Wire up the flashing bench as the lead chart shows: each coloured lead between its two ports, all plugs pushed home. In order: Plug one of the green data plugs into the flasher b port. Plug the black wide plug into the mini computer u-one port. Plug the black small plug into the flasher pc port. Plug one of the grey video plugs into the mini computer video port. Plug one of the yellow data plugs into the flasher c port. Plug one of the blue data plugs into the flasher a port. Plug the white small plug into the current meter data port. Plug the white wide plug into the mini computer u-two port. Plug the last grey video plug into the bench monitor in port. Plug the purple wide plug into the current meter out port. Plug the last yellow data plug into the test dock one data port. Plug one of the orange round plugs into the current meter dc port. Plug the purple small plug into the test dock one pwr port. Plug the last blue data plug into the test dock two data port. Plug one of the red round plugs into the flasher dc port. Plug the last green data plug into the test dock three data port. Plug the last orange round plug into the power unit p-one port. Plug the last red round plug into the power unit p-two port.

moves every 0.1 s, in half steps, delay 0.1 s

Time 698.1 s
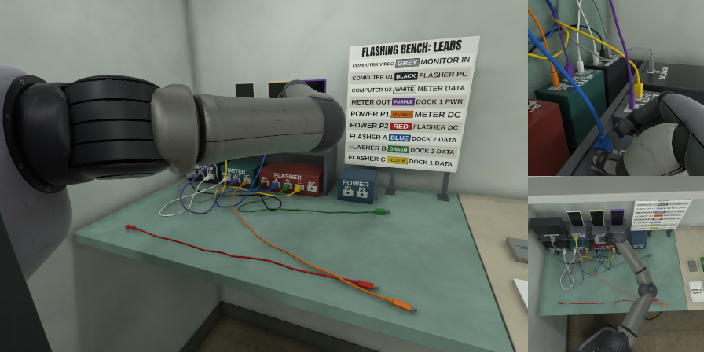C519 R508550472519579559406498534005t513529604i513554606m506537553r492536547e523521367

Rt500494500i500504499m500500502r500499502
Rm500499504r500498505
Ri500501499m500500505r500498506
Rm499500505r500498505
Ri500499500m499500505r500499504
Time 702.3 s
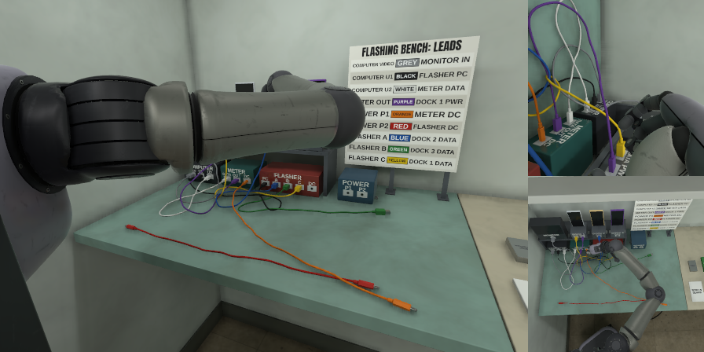C519 R491546456507580559401499513029t513510592i513566592m505537562r492534555e528517359

R391538421493454499500t501506499i501495500
R391538421491452500500i501495500
R389540422491452500500
R389540422493452499500
R390540424492454497500t500503500
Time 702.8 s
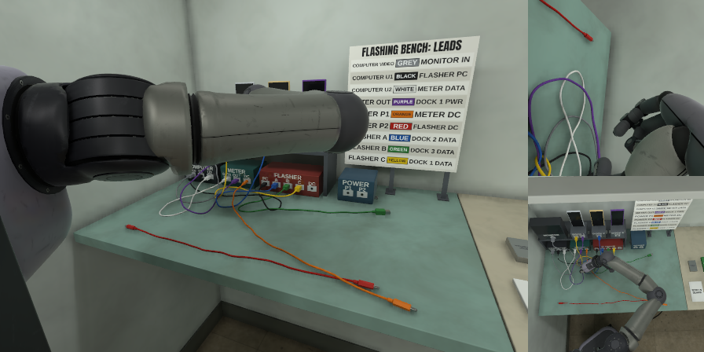C519 R469554440489583554402499481016t514518590i515557592m505537562r492534555e528519357

R390538424494454497500
R390538424494454497500e481528533
R393536425494454497500t500501499i500497498m500500499
R398536429494458497500t500501500i499500500m501500500
R412530440495464498500m501500500
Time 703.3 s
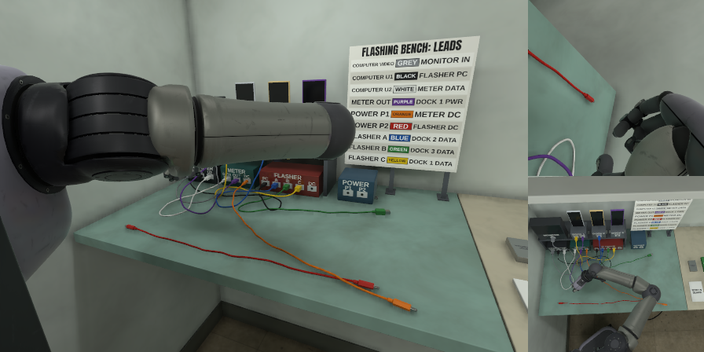C519 R447562425475586545413500451012t514521590i515555591m505537562r492534555e525523362

R430524453496470497500i500502501m500500501
R456514469i500501500
Rm499500500
R492502493
hold
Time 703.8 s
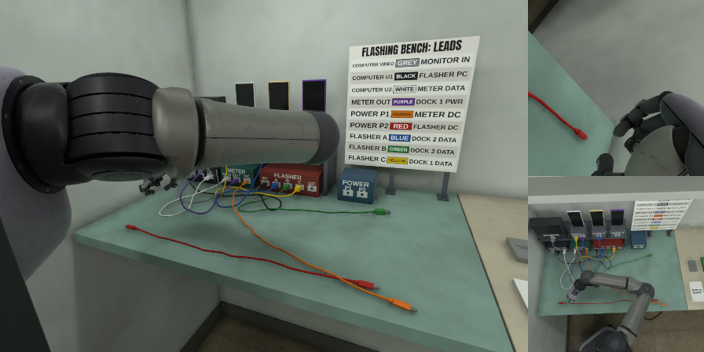C519 R437566417469587538422500438012t514522591i514557592m505536563r492534555e521526368

hold
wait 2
B501499500
B508495501
B519487502
B528482502
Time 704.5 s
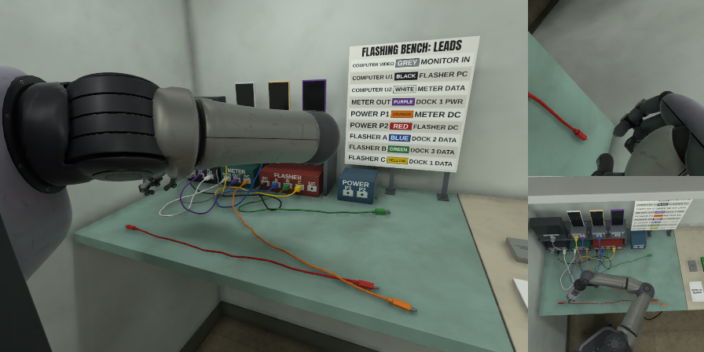C519 R437566417469587539422500438012t514522591i514557592m505536562r492534555e522526369

B528482502
B518488501
hold
R494492488
hold
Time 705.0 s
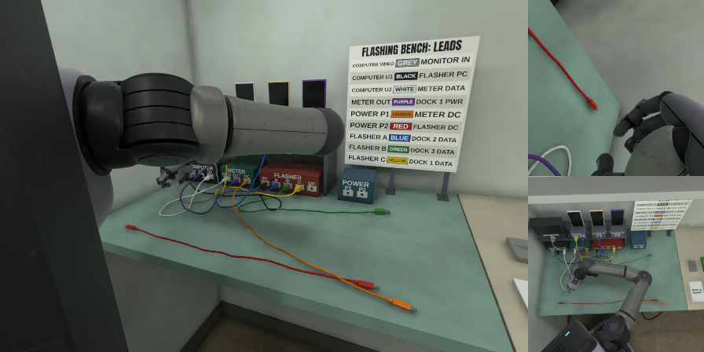C519 R442567430469587538422499437012t514522591i514557592m505536562r492534555e527526381

hold
hold
hold
hold
R495500496
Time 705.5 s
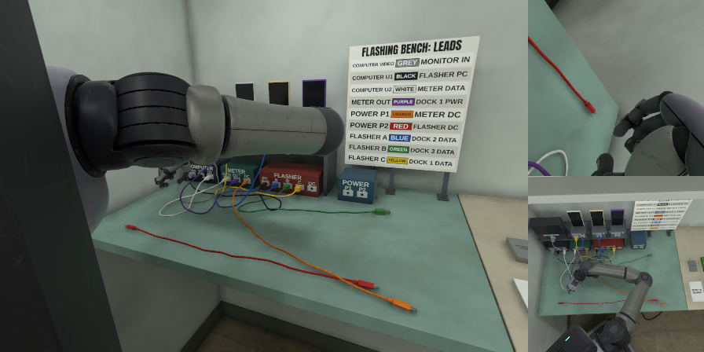C519 R441566429469587538422500437012t514522591i514557592m505536562r492534555e526526380

R483504493499492498500
R468512485499484498500
R447520476498474496500
R430526469498466496500
R418530464495462496500
